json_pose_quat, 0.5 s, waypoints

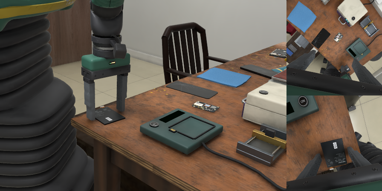R 306 -31 777, 0 0 -100, -66 -75 0, 79. L 513 110 1083, 0 0 -100, 0 -100 0, 110. Camera 491 -746 1121, -12 92 -38, 99 15 5
{"right": {"position": [0.306, -0.031, 0.777], "rotation": [0.001, 0.936, -0.351, 0.000], "gripper": 0.079}, "left": {"position": [0.513, 0.110, 1.083], "rotation": [0.000, -1.000, 0.000, 0.001], "gripper": 0.110}}

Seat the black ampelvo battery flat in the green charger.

{"right": {"position": [0.305, -0.032, 0.772], "gripper": 0.059}, "left": {"position": [0.513, 0.110, 1.084], "rotation": [0.000, -1.000, 0.000, 0.000]}}
